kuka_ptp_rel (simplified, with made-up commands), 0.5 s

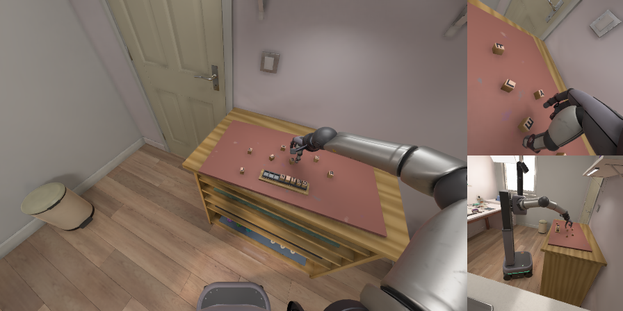R joints 121 51 39 90 87 32 -143, 596 -257 923, 0 0 -100, 100 7 0, 39, tips 13 4 105, 13 74 105, 5 37 62, -8 34 55. Torso joints 761. Base. Head 0 48. Camera 130 -2 1432, 67 0 -74, 0 -100 0

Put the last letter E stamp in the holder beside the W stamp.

PTP_REL {A1 -0.97, A2 -0.25, A3 -0.49, A4 0.15, A5 -1.53, A6 -1.19, A7 1.60}
GRIP(31.9)
SET_thumb({thumb_x -0.1, thumb_y 8.0, thumb_z 0.0})
SET_index({index_x 0.0, index_y -7.2, index_z 0.0})
